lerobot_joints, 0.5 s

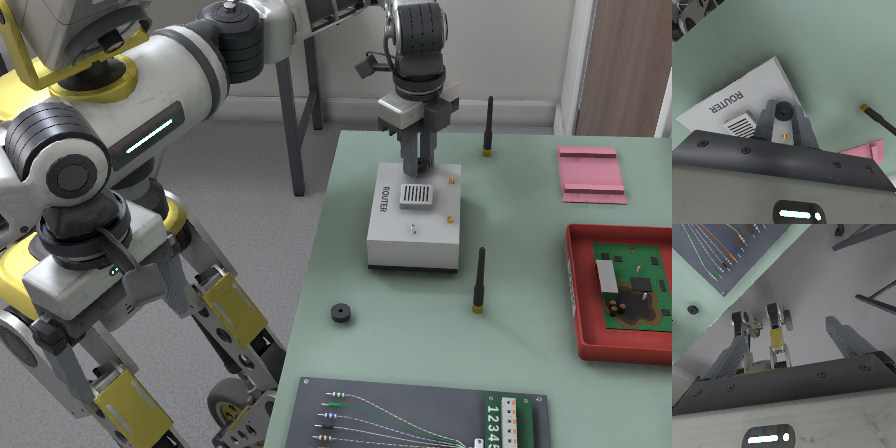R joints 131 60 -96 124 -56 103 -113, 301 -221 212, 0 0 -100, 0 -100 0, 110. L joints 80 81 -70 133 -84 99 37, 303 300 74, 0 0 -100, 26 97 0, 23. Torso joints 287. Base. Camera 733 -459 725, -46 60 -66, 82 56 -7
{"right_j1.pos": 130.6, "right_j2.pos": 60.3, "right_j3.pos": -95.8, "right_j4.pos": 124.3, "right_j5.pos": -56.3, "right_j6.pos": 102.6, "right_j7.pos": -113.1, "right_grip.pos": 100, "left_j1.pos": 79.9, "left_j2.pos": 81.2, "left_j3.pos": -69.5, "left_j4.pos": 133.4, "left_j5.pos": -83.8, "left_j6.pos": 98.7, "left_j7.pos": 37.2, "left_grip.pos": 21, "t1.pos": 287.4, "forward.pos": 0.0, "left.pos": 0.0, "turn_left.pos": 0.0}

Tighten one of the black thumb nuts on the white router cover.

{"right_j1.pos": 130.7, "right_j2.pos": 60.3, "right_j3.pos": -95.8, "right_j4.pos": 124.3, "right_j5.pos": -56.3, "right_j6.pos": 102.7, "right_j7.pos": -113.1, "right_grip.pos": 100, "left_j1.pos": 77.3, "left_j2.pos": 80.7, "left_j3.pos": -66.9, "left_j4.pos": 133.4, "left_j5.pos": -84.2, "left_j6.pos": 99.2, "left_j7.pos": -23.6, "left_grip.pos": 16, "t1.pos": 287.4, "forward.pos": 0.0, "left.pos": -0.1, "turn_left.pos": 0.0}
